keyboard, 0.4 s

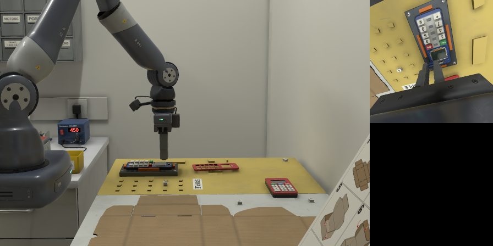R -60 335 1436, 0 100 -1, 1 1 100, 13. Base. Camera 393, 0 17 99, 100 1 0

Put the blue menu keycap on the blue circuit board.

> a33 f11 w20 x4
